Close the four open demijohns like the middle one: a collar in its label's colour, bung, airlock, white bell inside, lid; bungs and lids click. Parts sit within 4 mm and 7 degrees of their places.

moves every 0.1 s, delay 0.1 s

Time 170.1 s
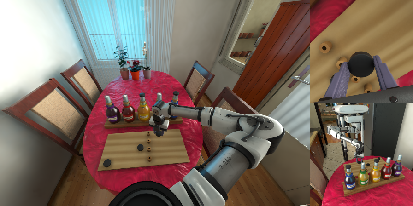C540 R502649353500600500594500465041e568564297 E489540

R501452530e488479509
R501452531e487481510
R502452532e485483512
R502453534500500500500e483485514
R501455536e481487517
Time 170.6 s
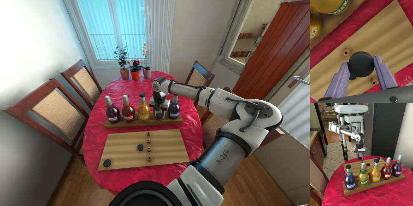C540 R503623369500600500594500465041e561554302 E489540

R501458538e478488519
R502464542e474491523
R502472545500500500500e471497526
R502488548e469505530
R502504547e469512530
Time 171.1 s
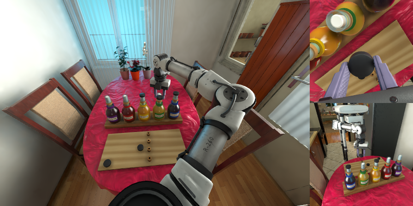C540 R503603390500600499594500465041e549549313 E489540

R502514538e475515524
R501516526e483513516
R501511514
hold
hold
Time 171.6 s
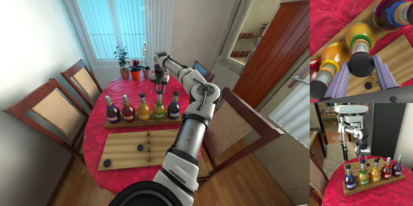C540 R504607407500600500594500465041e537555324 E489540

hold
R500502500
R500505501
R500506501
R500505500
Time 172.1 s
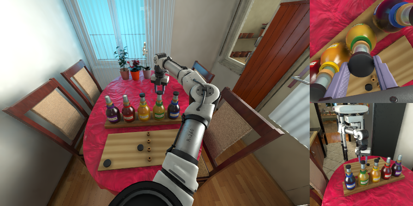C540 R504609408500600500594500465041e537556324 E489540

R500504500
R500504500
hold
R500501500
hold
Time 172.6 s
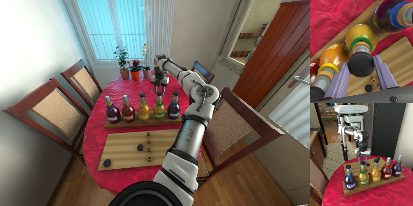C540 R504610408500600500594500465041e538557324 E489540

hold
R500504500
R500508500
R500510500
R500511500
R500515500
